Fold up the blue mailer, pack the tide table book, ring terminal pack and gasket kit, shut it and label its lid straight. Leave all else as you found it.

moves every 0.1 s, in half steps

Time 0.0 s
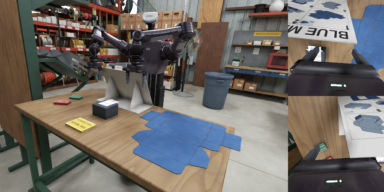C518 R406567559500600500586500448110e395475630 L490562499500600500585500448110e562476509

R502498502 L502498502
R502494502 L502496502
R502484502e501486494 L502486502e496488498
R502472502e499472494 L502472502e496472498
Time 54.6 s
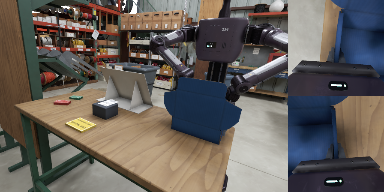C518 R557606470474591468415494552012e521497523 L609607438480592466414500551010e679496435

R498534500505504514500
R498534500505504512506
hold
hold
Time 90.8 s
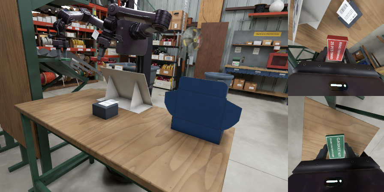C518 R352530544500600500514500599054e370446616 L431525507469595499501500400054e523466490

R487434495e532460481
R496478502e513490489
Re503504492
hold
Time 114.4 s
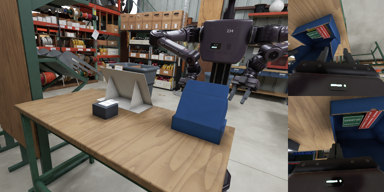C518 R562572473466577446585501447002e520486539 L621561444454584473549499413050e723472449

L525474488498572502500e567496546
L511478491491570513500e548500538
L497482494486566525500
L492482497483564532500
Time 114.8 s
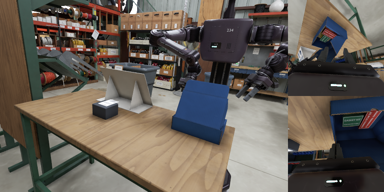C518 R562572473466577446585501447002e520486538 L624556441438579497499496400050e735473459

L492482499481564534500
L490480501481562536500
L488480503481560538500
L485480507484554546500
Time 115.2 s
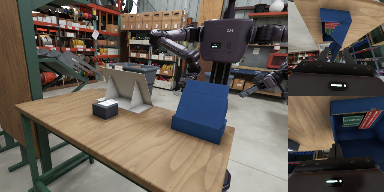C518 R562572473466577446585501447002e520486538 L622552440423561521457476413050e736474459

L479480512487544555500
L473480515492532561500
L473482515496524561500
L481486514498516548500
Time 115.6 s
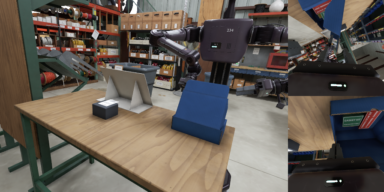C518 R562572473466577446585501447002e520486538 L617548442412527540452449428050e730479454

L489490511501508528500
L495494509501504514500
hold
hold
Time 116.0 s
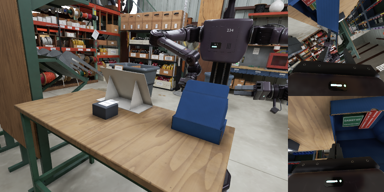C518 R562572473466577446585501447002e520486538 L615547444411514544457443430050e727482452

hold
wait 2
L498498502
L496498502
hold
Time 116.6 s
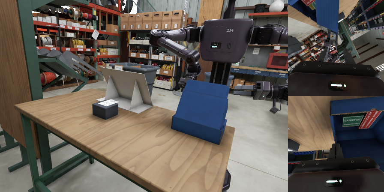C518 R562572473466577446585501447002e520486538 L615547443411514544457443430050e727483452

hold
hold
L481500508506500495500
L459502516509500493500
L452504519511500493500
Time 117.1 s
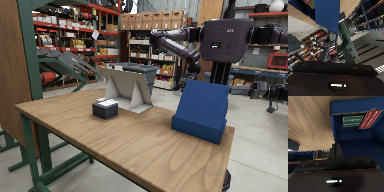C518 R562572473466577446585501447002e520486538 L611547445411515544455447428050e724484450

L455502516511500493500
L473500511508500495500
L491498507
hold
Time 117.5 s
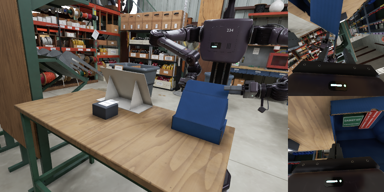C518 R562572473466577446585501448002e520486538 L604548447412515545454453425050e720485448

L500498502500500500460
L500498502500500500460
L500498502500500500460
hold
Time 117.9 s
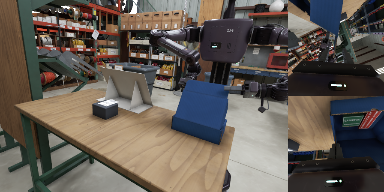C518 R562572473466577446585501447002e520486538 L604548447412515545454453425036e720485448

L500498502498500498460
L500498504498500500471
L498498504500500500500
hold
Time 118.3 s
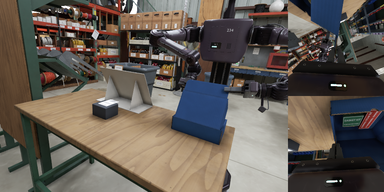C518 R562572473466577446585501447002e520486538 L604548447412515545453453425003e721485448

hold
hold
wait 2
R502500502498500500512
hold
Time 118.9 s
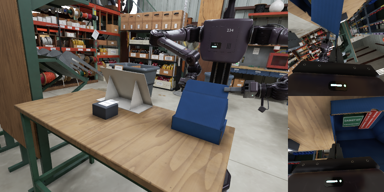C518 R562572473466577446585501447002e520486538 L604548447412516546453453426002e720485448

hold
hold
hold
hold
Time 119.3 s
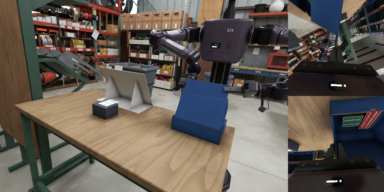C518 R562573473466577445585501447014e520486538 L604547446412516545453452426002e721485448

R501482516504496500540e489498515
R505456536508488497540e482494544
R496452543516474497532e472472571 L503504508491500507500
R473470535526460498500 L507512513475500516500
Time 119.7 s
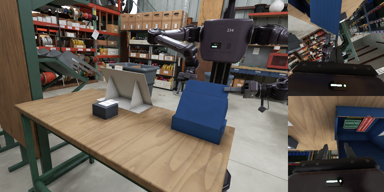C518 R561565480475582449592504460054e516483547 L605548447412515545455446429002e721485448

R458482524530450495500 L510518519464500525500
R450484523534442495500 L512522521455500530500
R442484525538434494500 L512524521447500535500
R442486519536428497500 L512528519443500537500
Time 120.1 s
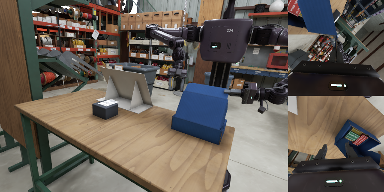C518 R550562485497594466600505507060e512474566 L608552452409510540471416454002e722487449

R442488507528424499500e500476502 L512532519443500537500
R447498489518422502500e502480478 L510532517443498537500
R453506472508420503500e504484459 L510534517441498538500
R458510458501420506500 L509534515441500538500
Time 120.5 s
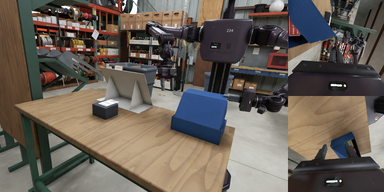C518 R538562480512597479578504562060e512470564 L610560455408501538496400493002e719493449

R461512449493420507500 L507534511441500538500
R463516447491420507500 L505534508443500537500
R463514447491420507500 L503532506443500535500
R463514447491420507500e523490422 L503532506443498535500
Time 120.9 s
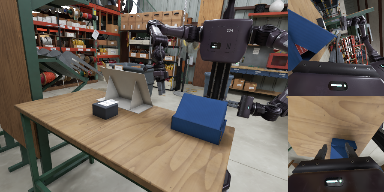C518 R531565470518597482535510593060e514469552 L610566456408493539520407530002e713503450

R463514449490422505500 L503534506445500535500
R475508466494446505500 L507534511462500524500
R491502489 L514536521
R500498504498498502500 L517536527
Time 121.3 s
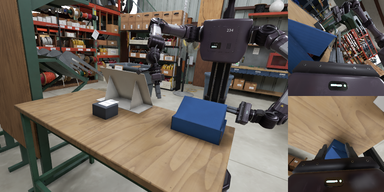C518 R525568462522597487497514599060e518468540 L612575459410488541534423553002e708513453

L517536529
L510524519500500498500
R500498500500500500500 L503506508502500498500e490506501
R500500500 L496482496517500488500
